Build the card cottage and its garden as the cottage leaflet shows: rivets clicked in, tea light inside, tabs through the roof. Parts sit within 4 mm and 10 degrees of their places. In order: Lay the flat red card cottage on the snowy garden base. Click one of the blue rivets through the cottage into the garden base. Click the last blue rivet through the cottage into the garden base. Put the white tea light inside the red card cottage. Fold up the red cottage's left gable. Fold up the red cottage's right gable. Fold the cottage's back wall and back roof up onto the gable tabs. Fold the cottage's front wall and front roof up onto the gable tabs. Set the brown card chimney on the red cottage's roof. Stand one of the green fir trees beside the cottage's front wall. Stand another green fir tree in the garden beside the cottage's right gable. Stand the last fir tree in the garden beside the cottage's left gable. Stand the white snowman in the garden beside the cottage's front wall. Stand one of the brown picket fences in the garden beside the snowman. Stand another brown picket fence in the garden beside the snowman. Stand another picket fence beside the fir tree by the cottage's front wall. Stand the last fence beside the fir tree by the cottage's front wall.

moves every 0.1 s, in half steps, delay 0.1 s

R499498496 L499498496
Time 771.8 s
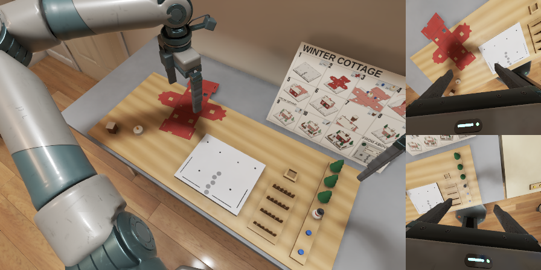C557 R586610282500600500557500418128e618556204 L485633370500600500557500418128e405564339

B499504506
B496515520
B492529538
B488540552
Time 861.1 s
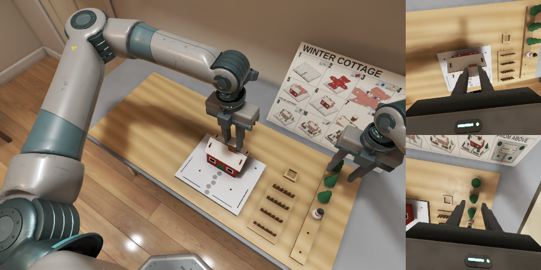C557 R598665322500600500584500446050e613595238 L522655340509599494584490446028e438584374

L503510495510500516500
L501510496
hold
hold
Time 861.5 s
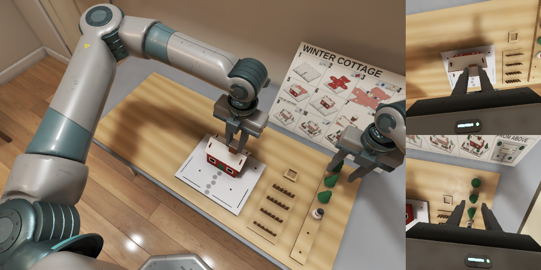C557 R598665322500600500584500446050e613595238 L522657340500600500584500446028e444583373

hold
hold
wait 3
L500500498500500500510
hold
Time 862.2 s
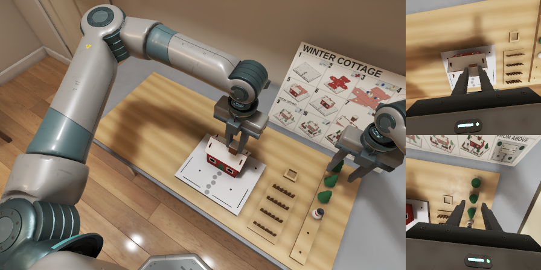C557 R598665322500600500584500446050e613595238 L522657340500600500584500446038e444583373

hold
hold
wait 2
R500516498 L500474498
R500536498 L498446499
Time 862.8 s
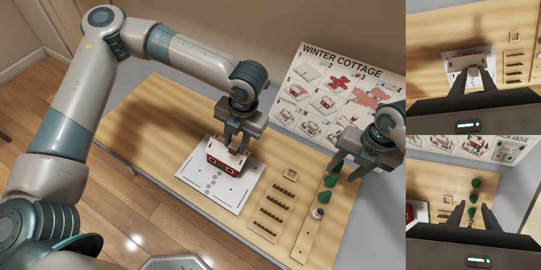C557 R598665322500600500584500446050e614595238 L522657340500600499584500446038e444583373

R501562498e498532511 L498412500
R501576498e499538506 L490392502
R501580498 L468406514
R500572498 L441436528
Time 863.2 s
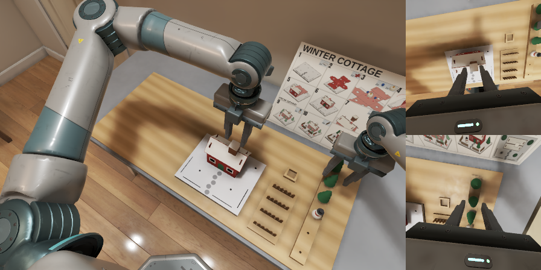C557 R599676322500600500584500446050e614600238 L521642340500600500584500446038e442576371

R498556499 L408472548e400498505
R498538500 L385498562
R498522499 L370512569
R500508498500502500497 L364518570
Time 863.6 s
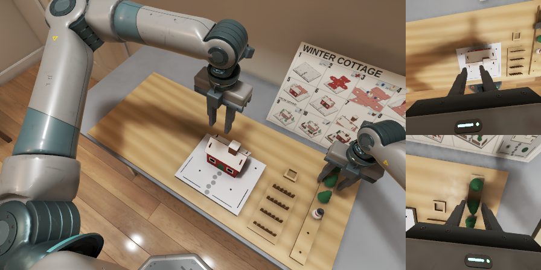C557 R599684322500600500584500446050e614604239 L505640349500600499584500446038e424577372

R500502498 L365518572502500500500
R500500498500500500497 L365520572502500500540
L364520570502500501540e358542473
R500498498500500500497 L364520570500500502540e365540466
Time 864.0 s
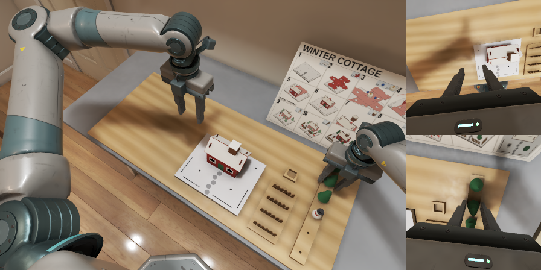C557 R598684322500600500584500446044e614605239 L484643361501600500584499446078e400584370

L362518571500500502540
R501498498500500500497 L362518571500500502533
L364520570
R500498498500500500497 L368520570
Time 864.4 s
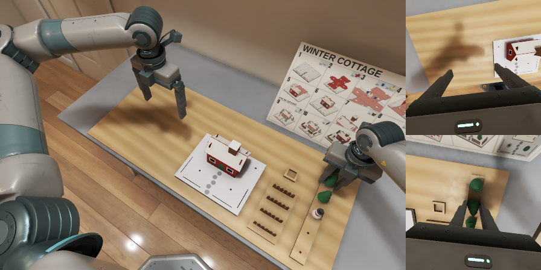C557 R599684322500600500584500445038e614605239 L463647373501600500584499446128e379592363

L386516559502500501500
R500498498500500500497 L410512546
L443506528
R501498498500500500497
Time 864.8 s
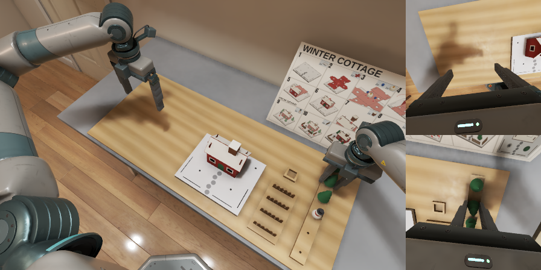C557 R598684322500600500584500445035e613605239 L447649382501600500584499446128e367597357

hold
R499498496500500500497
R499498496
L500498498500500500500
hold
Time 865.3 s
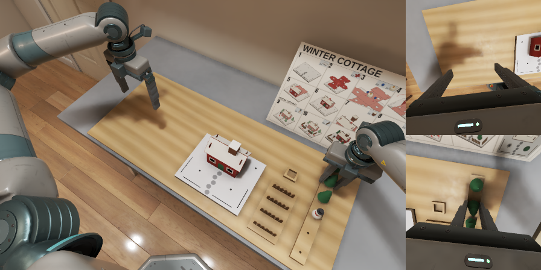C557 R598684322500600500584500445035e613605239 L446649383500600500584500446128e366597356

hold
R500476498
R497450497
R483422496
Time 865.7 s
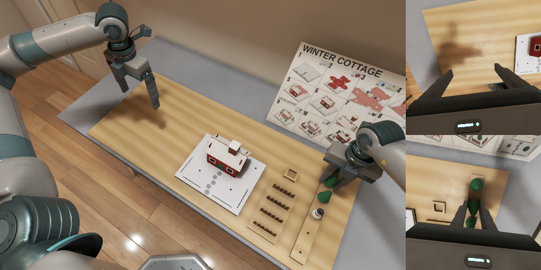C557 R598682322500600500584500445035e614603239 L446650383500600500584500446128e366597356

R460410495
R424430491
R391456488
R367484486e479480534
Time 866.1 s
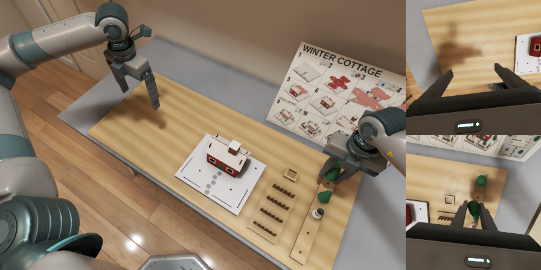C557 R589670321500600500584500445035e613597240 L446649383500600500584500446128e366597356

R355500486e474492545
R351508485500500500500e469494550
R348512484 Le502494501
R348512484
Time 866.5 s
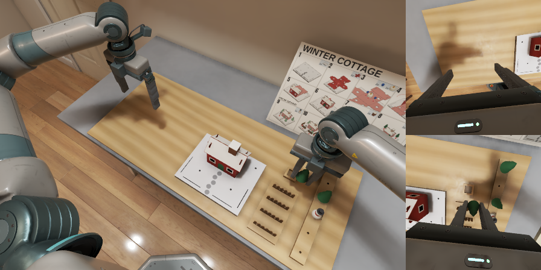C557 R566671320501600500584499445035e608595247 L446650383500600500584500446128e366597356

R348512484
R348514484
R348514484
R351516485
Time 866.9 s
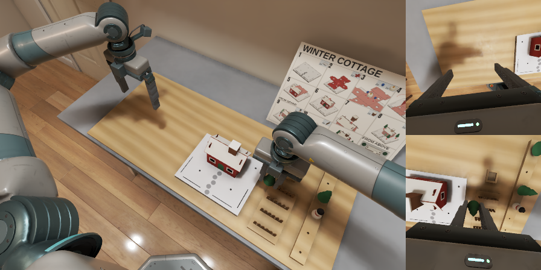C557 R542673318501600500584499445035e601595258 L446650383500600500584500446128e366597356

R357520486
R384530486
R417536488
R453530492
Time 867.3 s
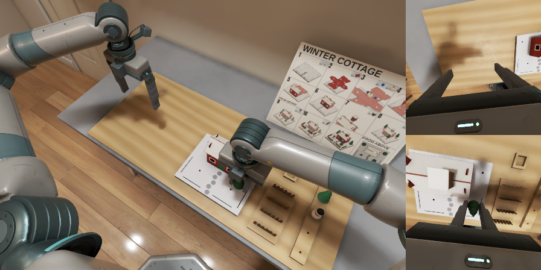C557 R522678317501600500584499445035e591598268 L446650383500600500584500446128e366597356

R478518495
hold
hold
hold
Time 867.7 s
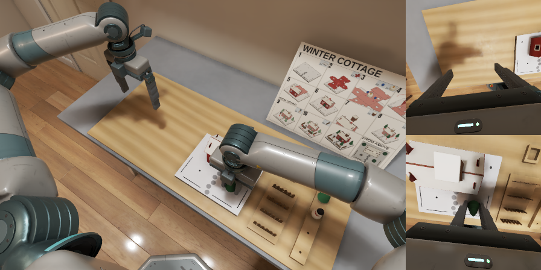C557 R520680316500600500584500445035e589600270 L446649383500600500584500446128e366597356

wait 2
R502500500
R502502500
R502508500
R502510500
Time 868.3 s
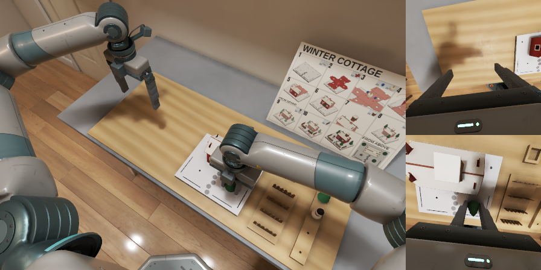C557 R520681316500600500584500445035e589600270 L446649383500600500584500446128e366597356

R501512498
R501512498
R500512498
R500510498
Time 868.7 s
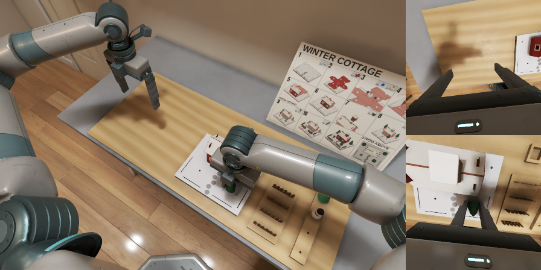C557 R520683317500600500584500445035e589602270 L446649383500600500584500446128e366597356

R500506498
R500504498
hold
hold
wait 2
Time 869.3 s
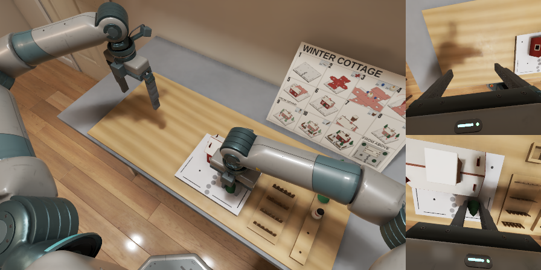C557 R520684317500600500584500445035e589602270 L446649383500600500584500446128e366597356

hold
hold
hold
R500502498500498500510
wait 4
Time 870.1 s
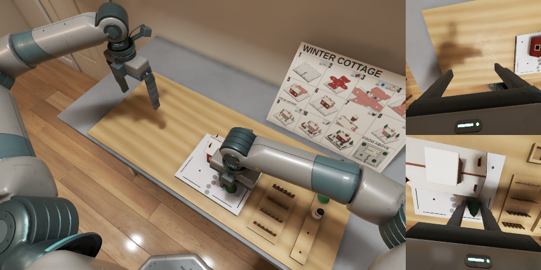C557 R520684317500600500584499446045e589603270 L446649383500600500584500446128e366597356

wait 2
R501474496
R501450496
R503412497500502502500
R507388496500506502500
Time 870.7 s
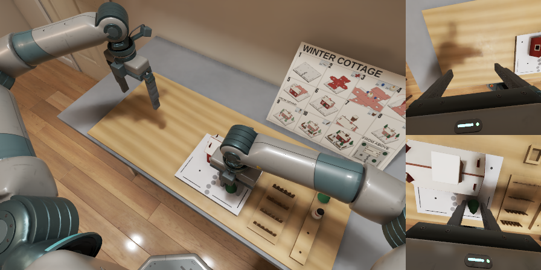C557 R520678317500600500584500446045e590599269 L446650383500600500584500446128e366597356

R530386495500520500500
R557402491500538500500
R591438487500558500500e552454439
R620470485500576500500
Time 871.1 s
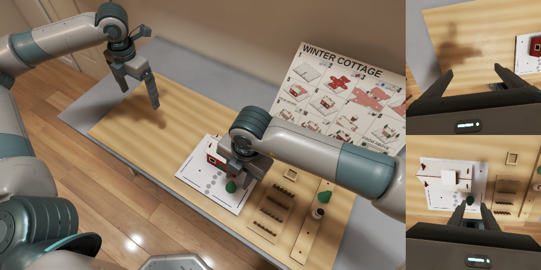C557 R527663316500600500574500433045e594589264 L446650383500600500584500446128e366597356

R638492482500588500500
R644502483500592500500
R646506483500594500500
R646508483500594500505
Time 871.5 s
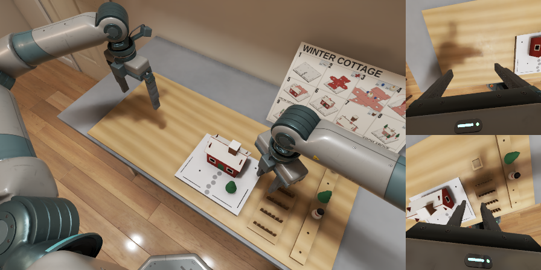C557 R549662313500600500534500406045e605588250 L446649383500600500584500446128e366597356

R647510480500594500500
R647510480500594500500
R647510480500594498500e540504425
R642508484500590498500
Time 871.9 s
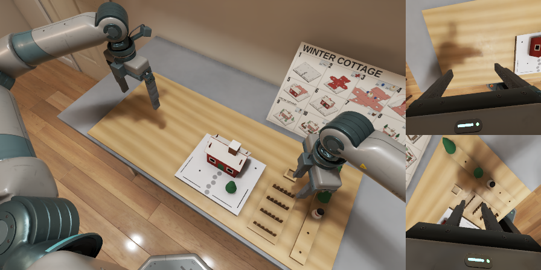C557 R572664311499600500483500401050e614590236 L446649383500600500584500446128e366597356

R622506484500578498500
R595506486500562498500
R559502490502538500500
R532502495502520500500
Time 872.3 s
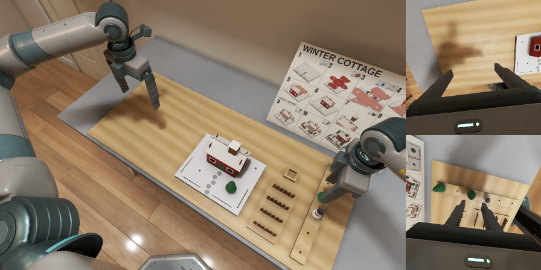C557 R589665309499600500448500415050e617590229 L446649383500600500584500446128e366597356

hold
hold
hold
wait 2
R500516498
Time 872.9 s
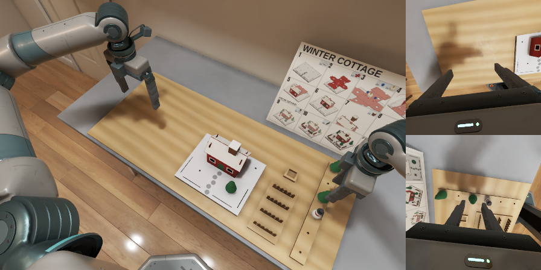C557 R590665309500600501445500416050e617590228 L446649383500600500584500446128e366597356

R500538498500500498500
R500564500
R502578500500498498500
R502576500
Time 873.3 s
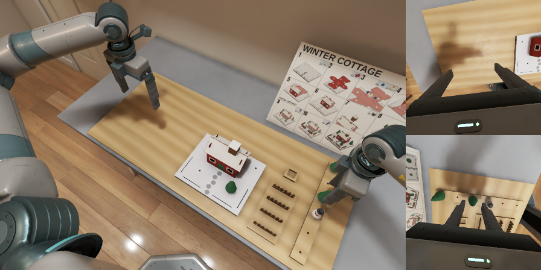C557 R590673309500600500445500416050e617595229 L446649383500600500584500446128e366597356

R501566498
R500550498500500500500
R500538498
hold
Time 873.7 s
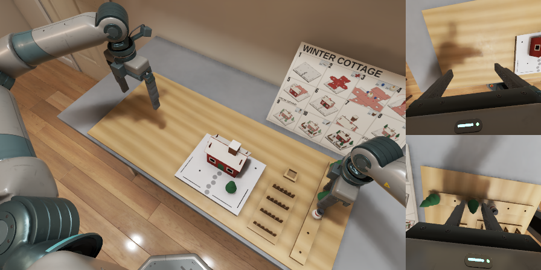C557 R591683309500600500446500416050e617600230 L446649383500600500584500446128e366597356

R500510498
hold
hold
R500500498500500500497
hold
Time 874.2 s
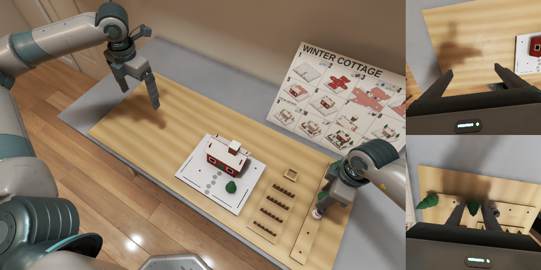C557 R591684309500600500446500416050e617601230 L446649383500600500584500446128e366597356

R500498498500500500497
R500498498500500500497
R500498498500500500497
R500498498502500500497
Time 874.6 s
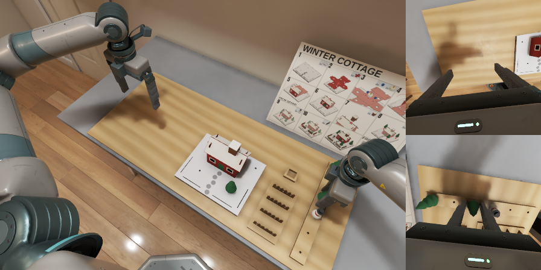C557 R590684309500600499446500416042e617601230 L446649383500600500584500446128e366597356

R500498498502500500497
R501498496500500500497
R501498498500500500497
R501498498500500500497e499494502
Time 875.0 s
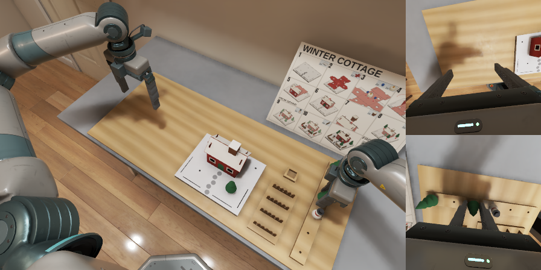C557 R590684309501600500446500416036e617601230 L446649383500600500584500446128e366597356

R500498498500500500497
R500498498500500500497
R499498496500500500497
R499498496500500500497
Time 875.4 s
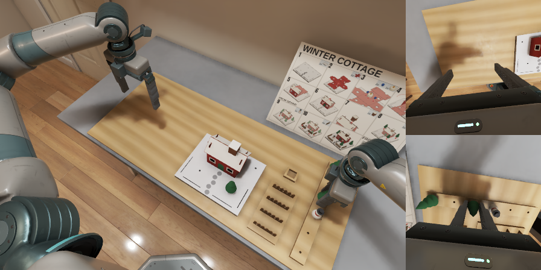C557 R591684309501600500446500416035e617600230 L446649383500600500584500446128e366597356

R499498496500500500497
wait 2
R500478498
R498456499
R483440506
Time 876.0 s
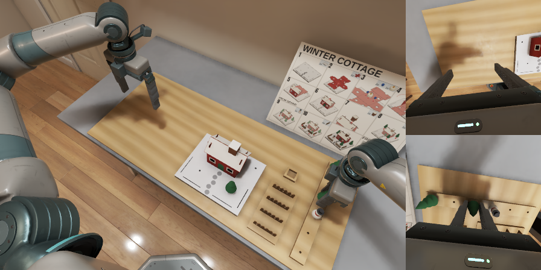C557 R590683309501600499446500416035e617599230 L446649383500600500584500446128e366597356

R465440516
R433460532
R406484546
R386502557 L500498498
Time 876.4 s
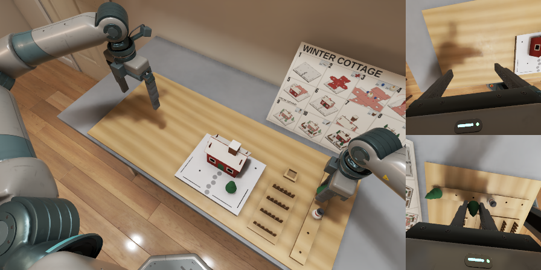C557 R584675313501600500446500416035e614595236 L446649383500600500584500446128e366597356

R377510561e443504599
R373512562e435502601
R371512563e431508600
R372512560e425512600
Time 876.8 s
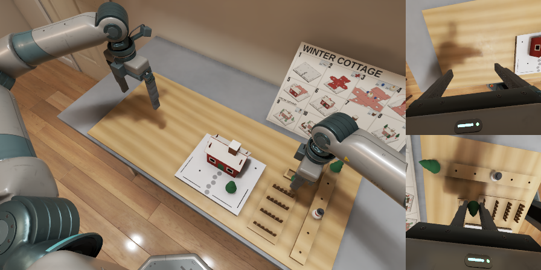C557 R565677323501600499446500416035e605596252 L446650383500600500584500446128e366597356

R376512559e425514591
R394514549e428514580
R419514539
R450510522
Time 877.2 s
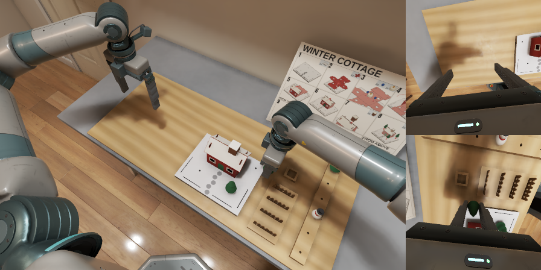C557 R547679332501600499446500416035e594597265 L446650383500600500584500446128e366597356

hold
R490502502
hold
hold
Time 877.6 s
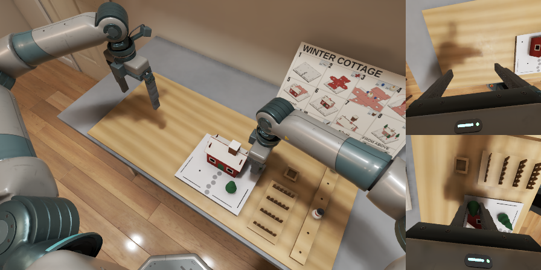C557 R542680334501600499446500416035e592598267 L446649383500600500584500446128e366597356

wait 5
R501496496
hold
hold
hold
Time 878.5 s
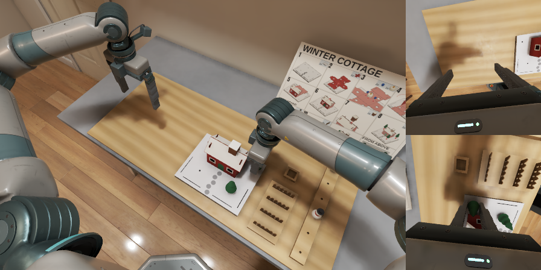C557 R542680334501600499446500416035e592598267 L446649383500600500584500446128e366597356

R501498498
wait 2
R500500500
R500504502502500501500
R500508502
R500510500
R500512498
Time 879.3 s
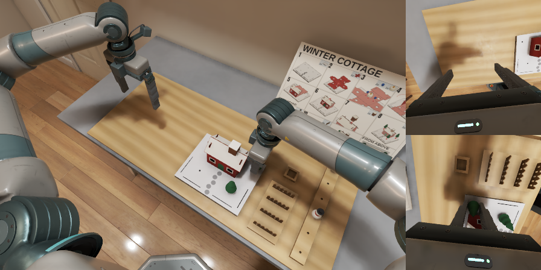C557 R542681335500600500446500416035e592599267 L446649383500600500584500446128e366597356

R500512498
R500512498
R500510498
R500508498
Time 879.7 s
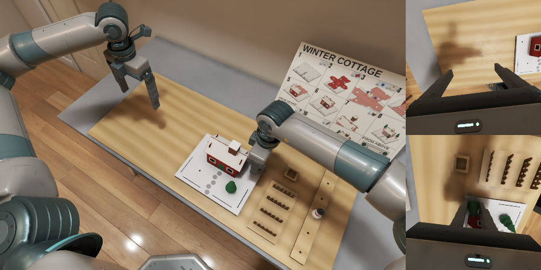C557 R542683335500600500446500416035e592600267 L446649383500600500584500446128e366597356

hold
R501502498
hold
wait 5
R501500498500500500510
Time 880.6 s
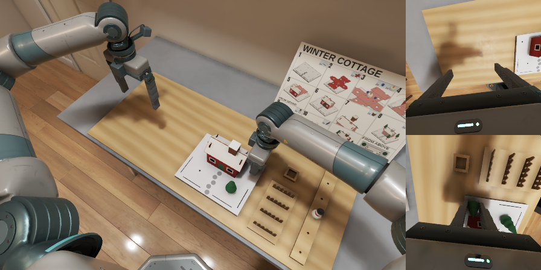C557 R542684335500600500446500416035e592601267 L446649383500600500584500446128e366597356

hold
hold
R499498496
hold
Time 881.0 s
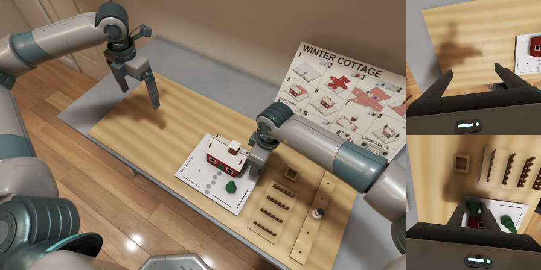C557 R542684335500600500446500416045e592601267 L446649383500600500584500446128e366597356

hold
hold
hold
R500476498
R501450498
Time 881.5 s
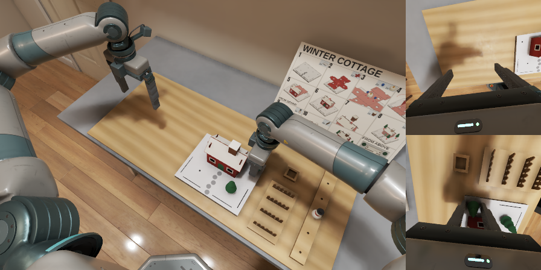C557 R542684335500600500446500416045e592600267 L446649383500600500584500446128e366597356

R508414498
R520394497
R552400496
R583424497
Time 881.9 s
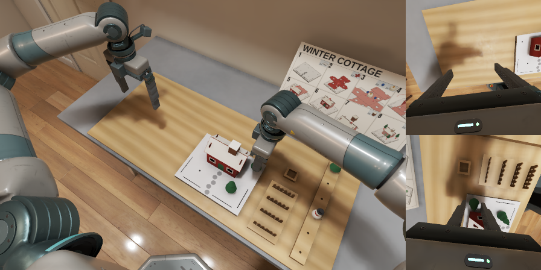C557 R545670335500600501446500416045e593592265 L446649383500600500584500446128e366597356

R616456496
R635480497
R645492497
R647498497500500498505
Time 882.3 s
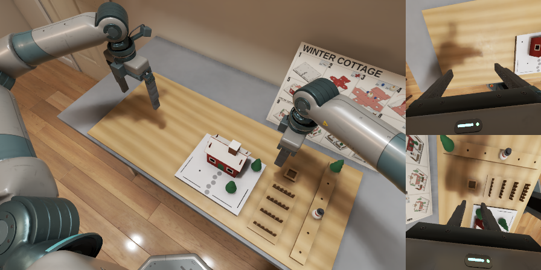C557 R565664335499600500446500416045e600591257 L446649383500600500584500446128e366597356

R649500496
R649500496
R650500494
R645500495
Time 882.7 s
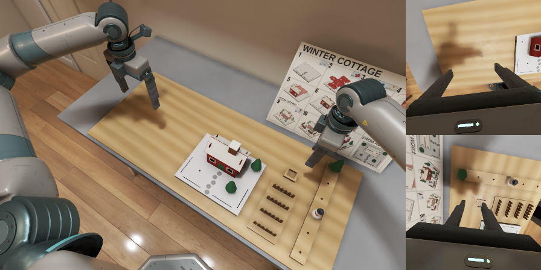C557 R588665335500600500446500416050e605593251 L446649383500600500584500446128e366597356

R624500496
R598500496
R561500496
hold
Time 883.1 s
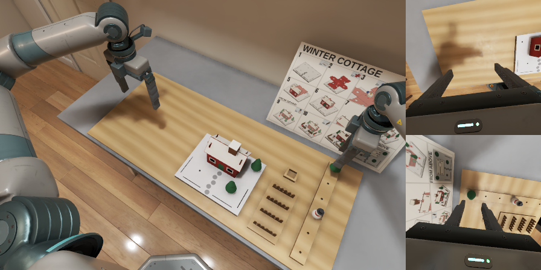C557 R605665334500600500446500416050e607595249 L446649383500600500584500446128e366597356

R512498497
hold
hold
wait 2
R500516498e497508505
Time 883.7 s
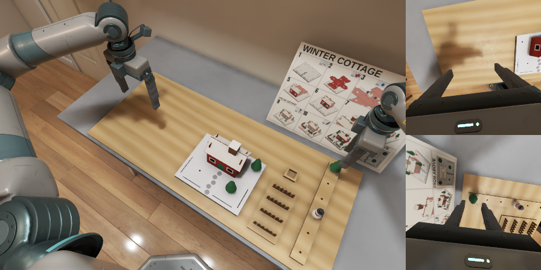C557 R607665334501600500446500416050e607595249 L446649383500600500584500446128e366597356

R500538498e497520507
R501564498e497530507
R501580498e498546509
R503580497e497546507
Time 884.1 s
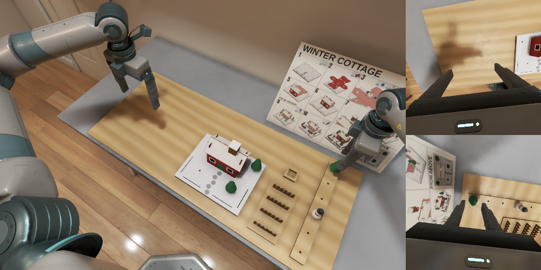C557 R607673335500600500446500416050e607598249 L446650383500600500584500446128e366597356

R502570500
R501552498
R500536498
R499520496
